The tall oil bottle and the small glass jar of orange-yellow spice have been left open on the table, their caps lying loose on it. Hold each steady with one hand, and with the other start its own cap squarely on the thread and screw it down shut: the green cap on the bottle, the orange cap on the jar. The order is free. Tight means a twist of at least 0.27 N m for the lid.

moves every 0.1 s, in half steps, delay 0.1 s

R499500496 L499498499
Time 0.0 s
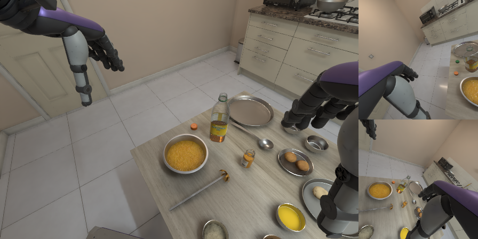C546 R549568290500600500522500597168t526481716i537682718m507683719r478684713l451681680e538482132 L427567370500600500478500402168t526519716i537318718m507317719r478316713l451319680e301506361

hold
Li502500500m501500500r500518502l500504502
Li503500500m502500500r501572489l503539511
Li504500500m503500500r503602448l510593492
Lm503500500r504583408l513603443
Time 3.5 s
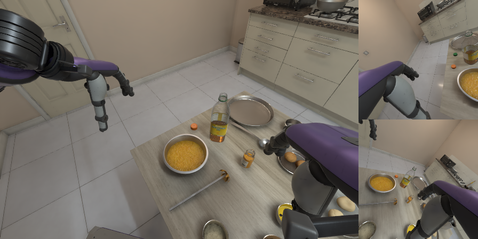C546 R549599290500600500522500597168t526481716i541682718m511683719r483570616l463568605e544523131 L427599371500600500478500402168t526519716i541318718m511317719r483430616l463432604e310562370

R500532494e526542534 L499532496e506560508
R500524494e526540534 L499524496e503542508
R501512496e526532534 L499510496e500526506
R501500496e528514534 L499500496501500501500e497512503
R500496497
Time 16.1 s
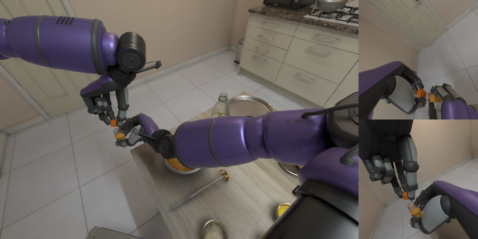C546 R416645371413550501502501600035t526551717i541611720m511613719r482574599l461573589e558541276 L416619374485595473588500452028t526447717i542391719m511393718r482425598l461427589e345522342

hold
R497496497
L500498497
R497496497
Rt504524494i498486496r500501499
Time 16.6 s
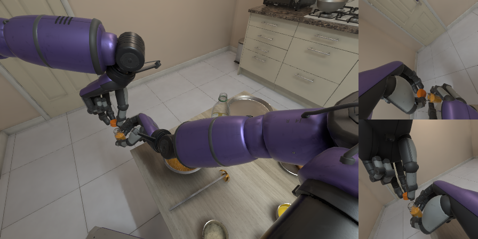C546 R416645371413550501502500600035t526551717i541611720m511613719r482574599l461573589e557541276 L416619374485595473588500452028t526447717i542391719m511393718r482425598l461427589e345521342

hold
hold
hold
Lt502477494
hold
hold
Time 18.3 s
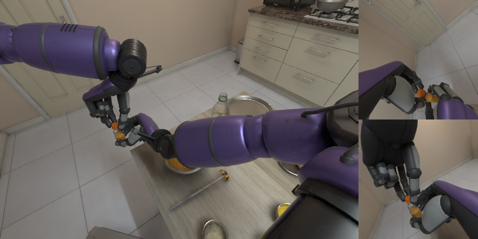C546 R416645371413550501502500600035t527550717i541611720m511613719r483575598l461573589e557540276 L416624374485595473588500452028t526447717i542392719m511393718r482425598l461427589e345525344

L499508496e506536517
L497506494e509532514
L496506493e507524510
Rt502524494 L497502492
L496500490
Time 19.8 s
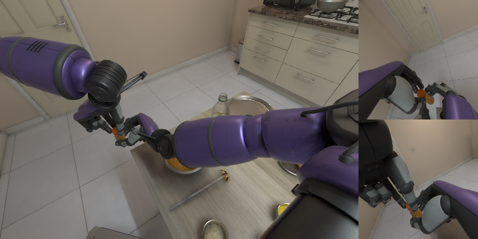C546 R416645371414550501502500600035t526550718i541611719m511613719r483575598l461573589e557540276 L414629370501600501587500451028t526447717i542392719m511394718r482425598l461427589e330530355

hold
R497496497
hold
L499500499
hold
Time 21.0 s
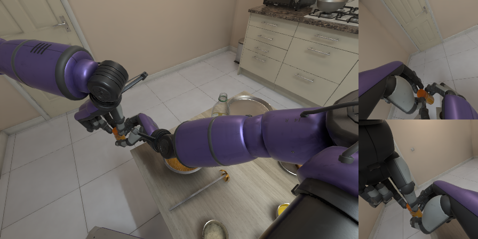C546 R416645371413550501502501600035t526550718i541611720m511613719r483575598l461573589e557541276 L414630370500600500587500451029t526447717i541392719m511394718r482425598l461427589e330533356

L497498497501570499500
L497498497501588499500e419492521
L497500500501600499500
L497498500501604499500e376506529
L496500499500602497500
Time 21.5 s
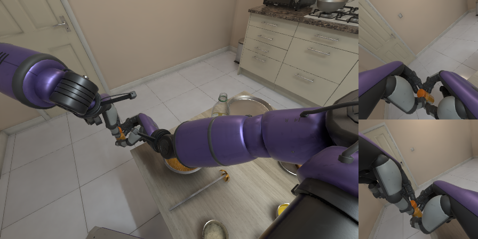C546 R416645371413550501502501600035t526550718i541611720m510613719r483575598l461573589e557540276 L414630371499600499536500407029t527448717i541392719m511394718r482425598l461427589e312529360

L497498497500596497500e360538530
L497500497500586497500
L497500500500578494500e381554520
L497500500499574493500t501477493
L497498500499568493500e405544507
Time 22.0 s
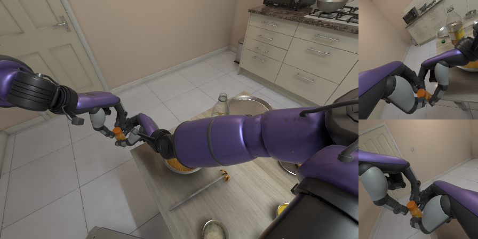C546 R416645371414550502502500600035t526550718i541611720m510613719r483575598l461573589e557540276 L414630371496600501451499413028t527447717i541392719m511394718r482425598l461427589e281534365

L497500500497560494500
L499498499497556494500
L499500499497556494500e451562513
L497500500499554496500
L499498499499552496500
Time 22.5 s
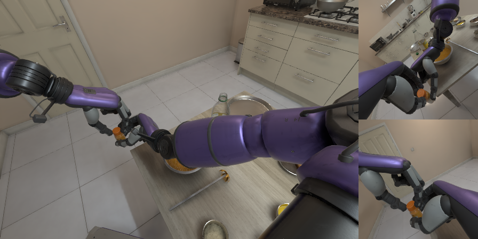C546 R416645371414550501502501600035t526550718i541611720m510612719r483575598l461573589e557540276 L414630371497600501410498456028t527447717i541392719m511394718r482425598l461427589e263543366

L499500499499550496500
L499500501497550497500e499570518
L500500500496552499500
L500500497497554500500
L500500497497554500500e538572521
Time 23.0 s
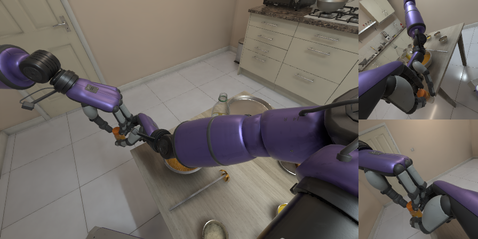C546 R416645371414550502502500600035t526550718i541611720m510612719r483575598l461573589e557540276 L414630371499600501400499505028t527447717i541391719m511394718r482425598l461427589e261556369

L500500497497554500500
L501500499499562501500e574558520
L501502499500568503500
L503500497500572503500
L501500496500580506500e624534508
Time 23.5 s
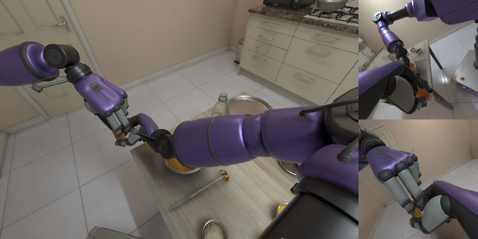C546 R416645371414550502502500600035t527550718i541611720m510612719r483575598l461573589e557540276 L414630372502600501419501559028t527447717i541391719m511394718r482425598l461427589e273570374

L501502496500586506500e647514502
Rm500489496 L504500496501578507500e639492494
L501500496503564508500
L500498494504552507500e603488487
L501500496504546507500
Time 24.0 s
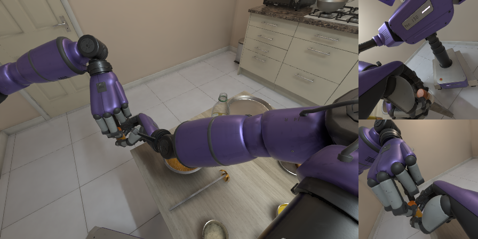C546 R416645371414550501502501600035t527550718i541611720m511612719r483575598l461573589e557540276 L414630371503600499478501598028t526447717i541391719m511393718r482425598l461427589e300573374

L500500497504544507500e585492483
L500500497504544504500e575476481
L500498497504544504500e575466479
L501496496504544504500e571458474
L501500496503544503500t500478494i498515495m500507498e571460474
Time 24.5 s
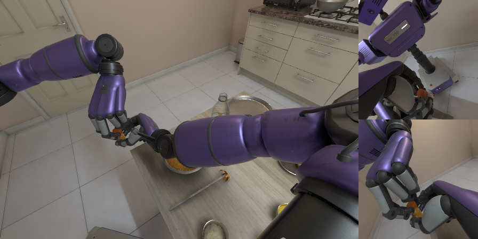C546 R416645371413550501502501600035t527550718i541611720m511612719r483575598l461573589e557540276 L414630371502600499521500598028t527447717i541391719m511394718r482425598l461427589e316567370

L500500497503546503500e568472474
Rt500525493 L497498497504546504500e565466471
Re506530508 L499500496504546504500e561450467
L500496497504546501500e558438462
L499500496503544503500t496477494e555450462
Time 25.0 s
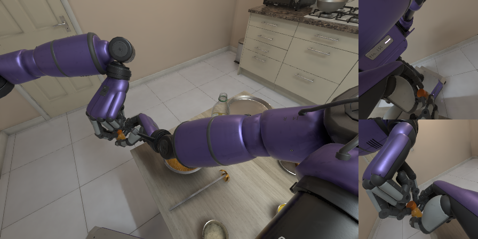C546 R416645371414550502503501600035t528549718i541611719m511611718r483575598l461573589e556539276 L415630371501600499559500581028t529447717i541391719m511395718r482425598l461427589e328553364

L499500499503532503500
Rm500492498 L499500499503516503500e530502487
L499500499
L500498497503504500500t494478493m500505498
hold
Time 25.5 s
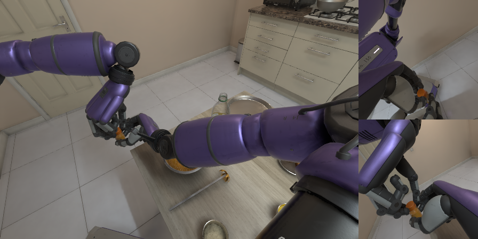C546 R416645371414550502503501600035t528550718i541611720m511611719r483575598l461573589e556539276 L414630371500600499576500565028t530447718i542390719m511395718r482425598l461427589e334543359

hold
R500498497500500500500t498526493 L497498497500500500500
Lt493478493
hold
hold
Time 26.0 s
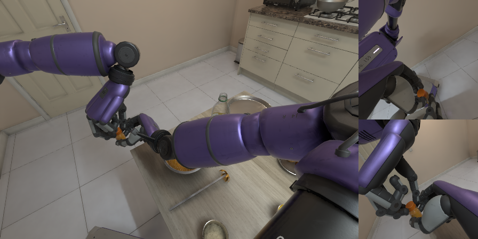C546 R417645371414550504505501600035t528549718i541611719m511610719r483575598l461573589e555537277 L414630371500600500576500565028t529447717i541391719m511395718r482425598l461427589e334543359

hold
L499496496500498500500t495481495i498513496m500504499
L500496497500494500500t498492498i499505498m500502499
L500496497500492500500t500501500i500499500m500499500e510532507
L499498496500492500500t500502500i500498500m500498500e506534508
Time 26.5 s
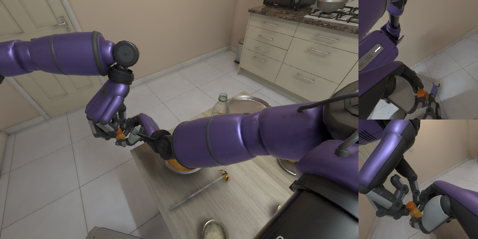C546 R417645371414550503504501600035t527549718i541611719m511611719r483575598l461573589e555537277 L414630370501600500573500568030t529448718i541390719m511394719r482425598l461427589e333544359

L497498497t500503500i500497500m500497500e509530506
L499498499500498500500t499503500i500496500m500496500
Lt499509500i500490500m500487500r500503506l501503506
Lt498507500m500485500r500502506l501502505
R497496497 Lm500490500r500503511l502503510
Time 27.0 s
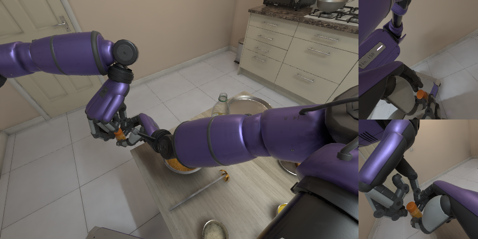C546 R417645371414550502503501600035t523550718i541611719m511613720r483575598l461573589e556539276 L414630371500600500571500571048t528456718i542382719m511383719r483427602l461429592e332546360

Lt499501500m500498500r500502508l501501506
L500494497r500499506l500500505
L500470497r500500504l500500503e518488487
Rt504525493m499489496 L499440499500494500500r500500504l501500503e518458476
L500412503500468500500
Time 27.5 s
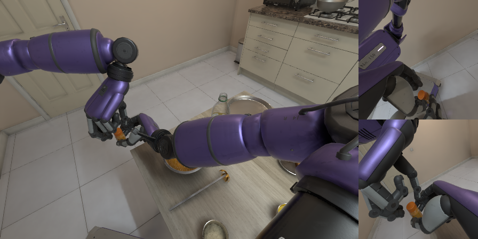C546 R416645371414550502503501600035t523550718i541610719m511613720r483575598l461573589e556539276 L414627371500600500571500571054t527458718i542379719m511378719r483428613l462430601e333544359

R501496496 L501402510500442500500r500501502l501501502e486502506
R518492493 L509414523499426499500e479544527
R540480489 L518430530499422499500l501501502e479566533
R562466483 L537452531497420497500e492558525
R573460480503500500500t505525493m500489496 L551472531499422496500e497552520
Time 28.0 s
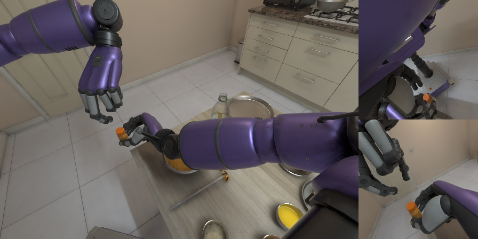C546 R422642370414550503504501600035t524550718i541611719m510612720r483575598l461573589e560540271 L418604376499600500519500598054t527458718i542378719m511378719r483429615l463432604e327540360

R576464480 L555490530501426496500
R572466481 L555502524501430496500t500502500i500498500m500498500
R572468481 L555506518503430494500t500510500i500490500m500490500
R578470481e559638404 L557508517504428493500t500518500i500482500m500482500e455528523
R583470479e545626409 L558508515503424492500t500524500i500476500m500477500e444526523
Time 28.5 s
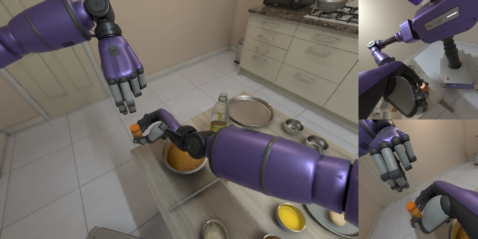C546 R443634365414551503504500600035t525550718i541611719m511612720r483575598l461573589e576552244 L433603383496600500452498588067t526464718i542372719m511371719r483429615l463432604e322545364

R588472477e529588422 L559512514503422492500t500518500i500482500m500482500e442510516
R585472477e517564435 L558512513501424490500e449498511
R583476479e511544446 L557510511500426492500e462488504
R578482479500504503500e507524453 L550510510494434492500e480492503
R566486479499514501500e503514452 L540510508490448493500e494504503
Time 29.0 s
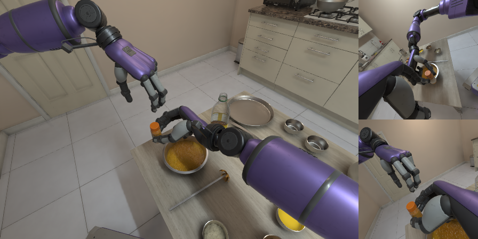C546 R466628361414551504505500600035t525550718i541611719m511612720r483575598l461573589e584571218 L449606387495600497406496535110t526486718i542350720m511350719r483429615l463432604e311539365

R558490479500520500500t505525493e501514450 L531510508489458494500e507512504
R555490479500522500500 L531508508486460494500e510516504
R556492477499522499500 L531508506486460494500
R558494479499522499500 L528512508484460496500
R558494476499522499500 L527510507483458494500
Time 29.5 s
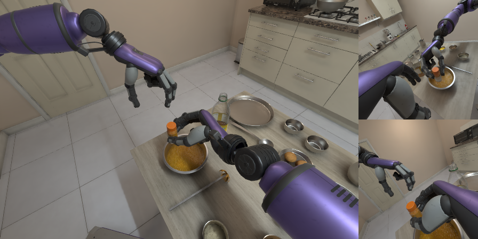C546 R483626357416550522526500597035t526550718i541611720m511612719r483575598l461573589e584580196 L459609388499598481400498495110t526486718i542350720m511350719r483429615l463432605e311535363

R561498473500524500500 L530510507480458492500
R566502473500526500500 L531512506479456490500
R572506473500528500500e483548452 L530516507476452487500e489534517
R576508474500530500500e480544455 L531516506476450485500e483528514
R578512473499532501500e477546460 L530518504477452480500e484516510
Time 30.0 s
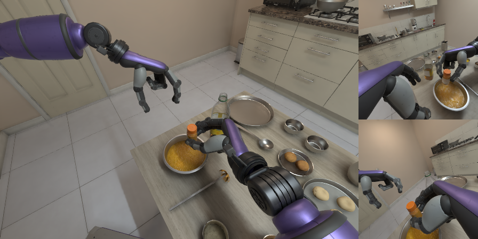C546 R504627352426550545552499585035t526550718i541611720m511612719r483575598l461573589e577603174 L468612390517591463411498455110t526486718i542350720m511349719r483429615l463432605e310535363

R578516473499534501500e476548468 L533516501479454479500e490502501
R578522473500534500500e476550473 L531518500479454479500e500490497
R575526476500532500500e474548480 L530520498479456476500e513476484
R575528476500530500500e476546485 L531520494482458473500
R576532477500526500500e480534489 L532520490483458475500
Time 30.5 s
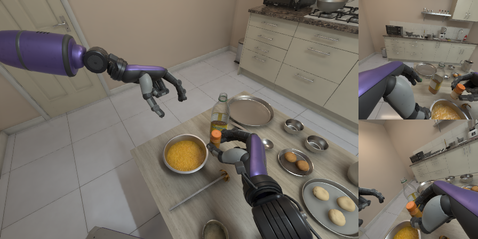C546 R526633347444550567577500564035t526550718i541611720m511612719r483575598l461573589e566624158 L479616391551575458437500422110t526486718i542350720m511349719r483429615l463432605e307528360

R575536479 L535522487484460476500
R575538481 L537522489487462476500e616450429
R572540481 L537524489491462477500e613482443
R566542481 L535528490491464477500e612506453
R564546481 L545532489491474475500e596546486
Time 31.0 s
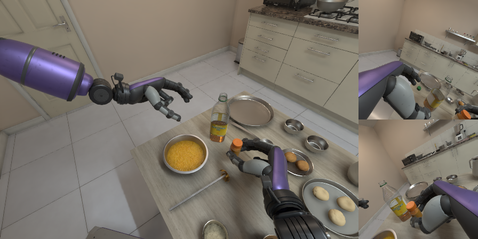C546 R546644343449549571581500558035t526550718i541611720m511612719r483575598l461573589e559628149 L490620390581552473468500405110t526486718i542350720m511349719r483429615l463432605e328510342

R564550481 L562536486491486469500e564596535
R547544487 L561538487493494476500
R525528491 L548528489496498487500
R508512491499504499500t505525493i498486496 L528506489500498494500e526550517
R503508492t505522494i499488496m499491496 Le517526506
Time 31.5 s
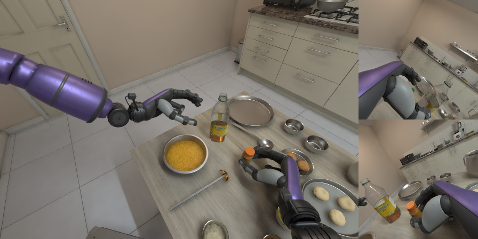C546 R559654340449549571581500558035t526550718i541611720m511612719r483575598l461573589e558623144 L505626389592534478477500403110t526486718i542350720m511349719r483429615l463432605e345523343

Rt502509498i499495499m500496499
R501500499t499500500i499500500m500501500l500500501
Rt498498500i499501500m500502500l500500501 L501498496
Rt498497500i500502500m500504500l501500500
Rt499497499i500504499m500505500l501500500
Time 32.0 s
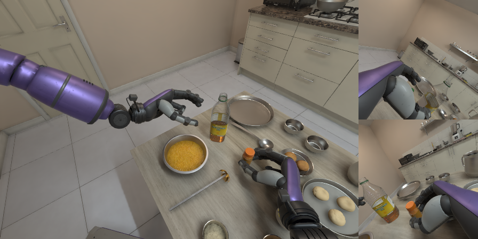C546 R559656340451550571582500557039t527547718i541613720m511613719r482575598l461573590e557625144 L505626388592534479477501403110t526486718i542350720m511349719r483429615l463432605e347523342

Rt500491499i500511499m500510500r500497504l501497504
Rt500492500i500511500m500510500r500494507l500499506
Rr500497510l501499507
Rm500502500l501499504
Rr500500504l501499503
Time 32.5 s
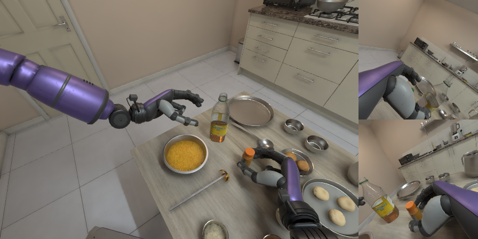C546 R559656340451550571582500557061t526538718i541625720m511625719r483570607l461571597e557625144 L505627388592534479478500403110t526486718i542350720m511349719r483429615l463432605e347523342

Rr500500504l500500503
Rl501500503
Rr500500504l501500503
Rr500500504l501500502
Rl500499502
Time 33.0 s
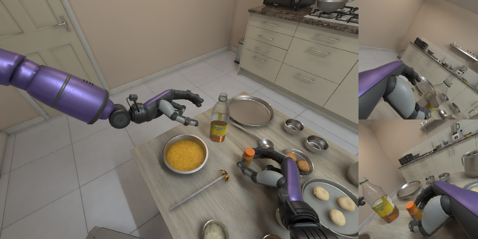C546 R559656340451550571582500557061t526538718i541625720m511625719r483570613l462570601e557625144 L505627388592534479478500403110t526486718i542350720m511349719r483429615l463432605e347523342

hold
Rl501499501
Rl501499501
Rl501499501
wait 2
R510484482
R523470466
R532448453
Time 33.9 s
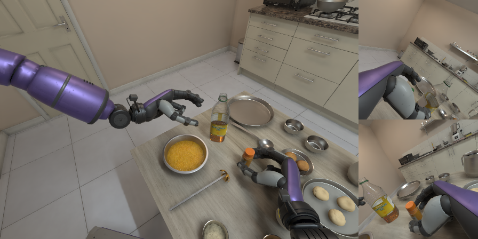C546 R560655339451550571582500557061t526538718i541625720m511625719r483570616l463568604e557625143 L505627388592534479477500403110t526486718i542350720m511349719r483429615l463432605e347523342

R538430453497498500500e503474489
R542408474491490494500e524482524
R537394503486480489500t501504500i500496500m500497500e557474568
R523402537483470486500t501506499i500497499m500497499r500500499
R512422557484464484500t500503500i500497500m500497500r499500500
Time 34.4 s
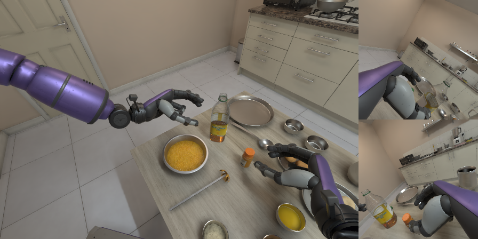C546 R570636331449556566579500561059t526539718i541624720m511624719r483570616l463568604e557620141 L505626388592534479477501403110t526486718i542350720m511349719r483429615l463432605e347523342

R504440569486464483500t500505499i500498499m500498499r500500499l500500499
R500454571487468482500t500501500i501500500m500499500l501500500
R495464571490470482500t500499500r500500501l500500501
R490472569491470480500i500501501r500500501
R489480568494470480500
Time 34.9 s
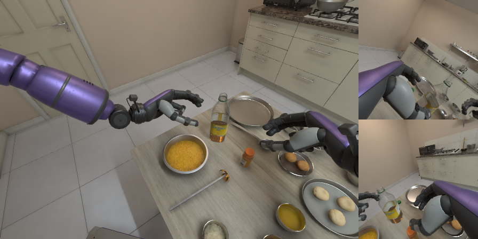C546 R570622346440572536554502584051t526544717i542621719m511621719r483570615l463568604e577600171 L505627388592534479478501402110t526486718i542350720m511349719r483429615l463432605e347523341

R486484568496470479500l501500500
R485490569496470476500
R482492572497470475500
R476498572498466473500
R473502572501464473500
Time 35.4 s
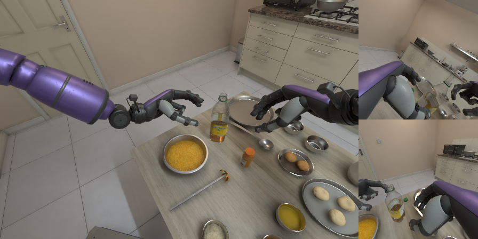C546 R567619364447584511522501598053t526542717i541622720m511621719r483570616l463568604e584574201 L505627388592534479478501402110t526486718i542350720m511349719r483429615l463432605e347523341

R471506575503462472500
R465510581504458470500
R458516585507454470500
R452524585511452469500
R448532584514450469500
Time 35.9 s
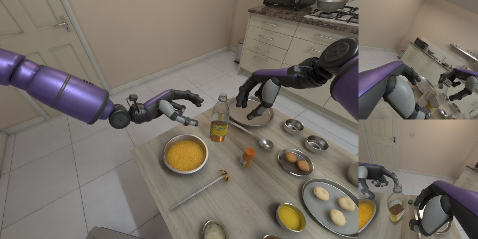C546 R560622384468594492479501598053t526542717i541622720m511621719r483570616l463568604e579556236 L505627388592534479478501402110t526486718i542350720m511349719r483429615l463432605e347523341

R442540581517448472500
R437548581518448473500 L500496497
R438560577520450477500
R438568568518456484500
R445576555513464493500
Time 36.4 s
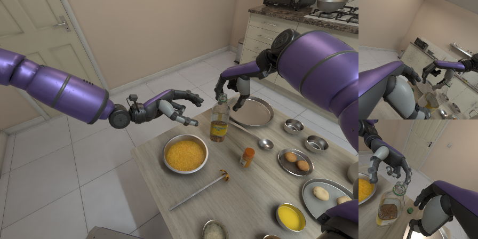C546 R547633407496600495433501574053t526542717i541622720m511621719r483570616l463568604e567555268 L505627388592534479478500402110t526486718i542350720m511349719r483429615l463432605e347523341

R456576541506476497500
R472564523503490500500
R486546509e476526538
R496520499
hold
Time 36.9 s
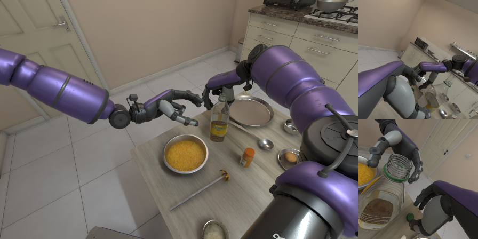C546 R537650418500600498419501559053t526542717i541622720m511621719r483570616l463568604e559562283 L505627388592534479478500403110t526486718i542350720m511349719r483429615l463432605e347523341

hold
R501500496503500500500
hold
hold
hold
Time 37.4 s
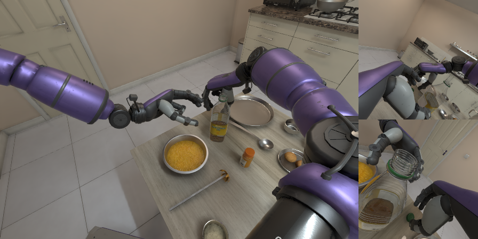C546 R537651418500600500420500559053t526542717i541622720m511621719r483570616l463568604e560562282 L505627388592534479478500403110t526486718i542350720m511349719r483429615l463432605e347523342

hold
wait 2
R501512496
R501528496499502499500e477518534
R501542496e476518535
R499542499e475520540
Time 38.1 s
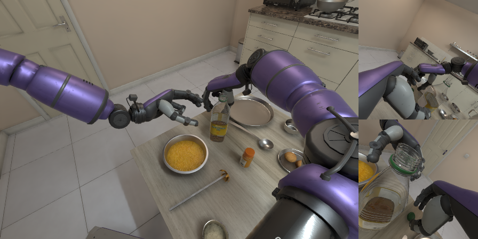C546 R537654418500600500420500560053t526542717i541622720m511621719r483570616l463568604e560563282 L505626388592534479478500403110t526486718i542350720m511349719r483429615l463432605e347523342

R499538496e476522538
R500524497e477516534
R499508496
hold
hold
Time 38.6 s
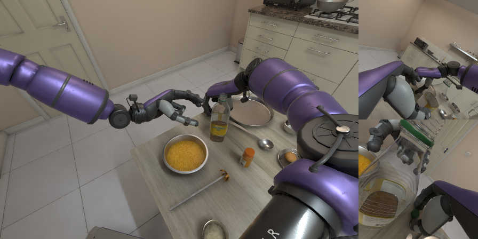C546 R537662418500600500420500560053t526542717i541622720m511621719r483570616l463568604e559563284 L505626388592534479478500403110t526486718i542350720m511349719r483429615l463432605e347523342

Rt500503501i500495500m500497501
Rt500511501i500487500m500489501
Rt500512500i500487500m500488500
Rt500515499i500487499m500487499
Rt500514499i500494500m500489500
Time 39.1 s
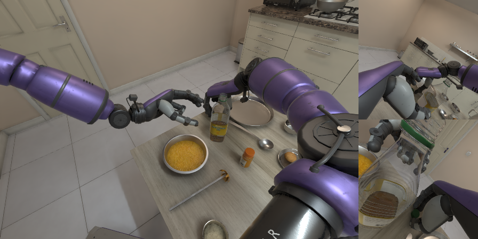C546 R537662418500600499420501560036t526549719i541610720m511611720r483570616l463568604e559562284 L505626388592534479477500403110t526486718i542350720m511349719r483429615l463432605e347523342

Rt500501499i500499500m501500500
Rt501510497i499496499m500498498r500500498l500500498
Rt501519494i498492497m500494496r500500495l501500495
Rt502527492i498488496m499489495r500500495
Rr500500495l501501496
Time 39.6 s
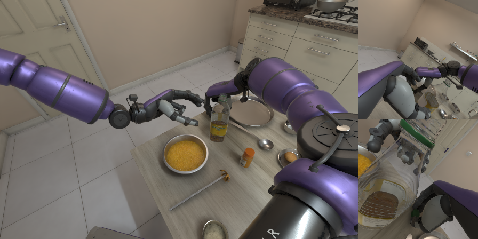C546 R537662418500600499420501560027t526553718i541606720m511607719r483570614l463568602e559562284 L505627388592534479478500403110t526486718i542350720m511349719r483429615l463432605e347523342

Ri498487496m499488495r500500495l501501496
Rr500501495l501501496
Rr500501495l501501496
R501500496r499501495l500501496
R500482497r499501495l500501496
